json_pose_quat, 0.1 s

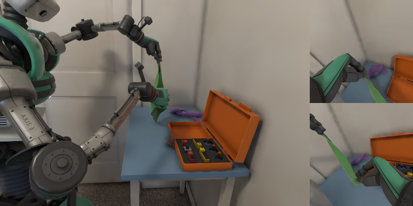R 539 -31 944, 11 81 -58, 99 -9 6, 0, tips 15 38 126, 25 50 126, 7 52 127, -10 43 56, -22 41 51. L 597 81 1114, 39 -15 -91, -78 -58 -24, 0, tips 14 -43 125, 24 -47 125, 6 -52 126, -10 -43 56, -22 -42 50. Base. Camera 242 -723 1175, 37 87 -31, 92 -38 3
{"right": {"position": [0.539, -0.031, 0.944], "rotation": [0.290, -0.647, -0.609, -0.356], "gripper": 0.000, "thumb": [0.015, 0.038, 0.126], "index": [0.025, 0.050, 0.126], "middle": [0.007, 0.052, 0.127], "ring": [-0.010, 0.043, 0.056], "little": [-0.022, 0.041, 0.051]}, "left": {"position": [0.597, 0.081, 1.114], "rotation": [0.025, -0.862, 0.460, -0.213], "gripper": 0.000, "thumb": [0.014, -0.043, 0.125], "index": [0.024, -0.047, 0.125], "middle": [0.006, -0.052, 0.126], "ring": [-0.010, -0.043, 0.056], "little": [-0.022, -0.042, 0.050]}, "base": [0.000, 0.000, 0.000]}

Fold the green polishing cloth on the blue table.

{"right": {"position": [0.537, -0.038, 0.954], "rotation": [0.254, -0.654, -0.628, -0.338], "thumb": [0.016, 0.054, 0.121], "index": [0.022, 0.043, 0.123], "middle": [0.006, 0.044, 0.123], "ring": [-0.010, 0.042, 0.056], "little": [-0.021, 0.041, 0.051]}, "left": {"position": [0.599, 0.092, 1.107], "rotation": [0.030, -0.836, 0.508, -0.205], "thumb": [0.016, -0.055, 0.121], "index": [0.022, -0.042, 0.123], "middle": [0.006, -0.045, 0.123], "ring": [-0.010, -0.044, 0.055], "little": [-0.021, -0.041, 0.051]}}
